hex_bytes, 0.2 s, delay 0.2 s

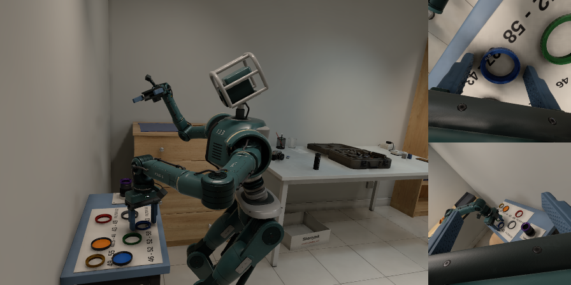R -320 123 1372, -25 14 -96, -88 39 29, 110. L -208 508 888, 1 100 0, -72 0 -69, 71. Base. Camera 524, 2 23 97, 100 -7 0

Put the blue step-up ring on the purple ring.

8008008008008008000008008008008008008008CC800800800
